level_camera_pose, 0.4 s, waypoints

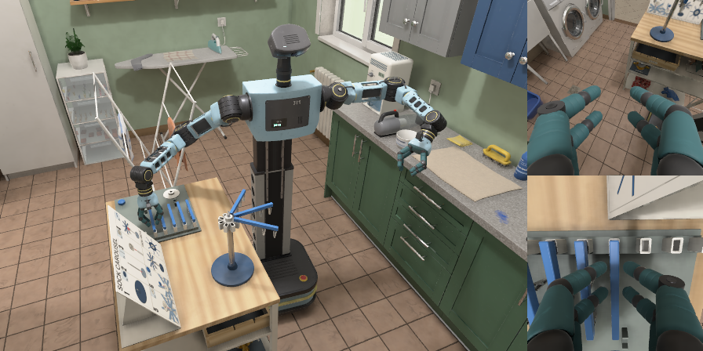R -483 1083 1223, 6 99 -15, -93 0 -37, 18, tips 19 -17 131, 19 17 131, -19 17 131, -19 -17 131. L 549 825 1226, -54 64 -54, -71 0 70, 34, tips 18 25 131, 19 -25 131, -19 -25 131, -19 25 131. Base. Camera 1155, 0 57 82, 100 1 0
R379771556506599485407500463018t500500500i500500500m500500500r500500500 L637706556446564446429500570034t500500500i500500500m500500500r500500500 B500500500

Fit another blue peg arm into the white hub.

R379774556505599485407500464006t500504500i500492500m500494501r500506501
